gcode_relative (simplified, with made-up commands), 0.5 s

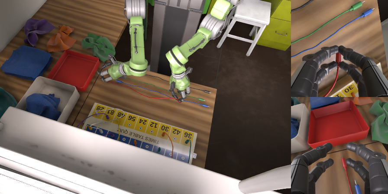R 389 -278 98, -7 -80 -59, -98 18 -13, 26, tips 18 -21 147, 18 21 147, -18 21 147, -18 -21 147. L 399 146 84, 13 27 -95, 47 83 30, 0, tips 18 3 148, 18 -8 148, -18 -11 146, -18 7 147. Base. Camera 911 99 942, -46 -13 -88, -30 95 2

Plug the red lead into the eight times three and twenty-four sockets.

T1 G91 G1 X-2.8 Y2.2 Z-21.3 A-6.5 B7.2 C6.2 S26.0
T2 G91 G1 X0.9 Y-2.9 Z0.9 A-2.3 B-2.2 C2.3 S0.0
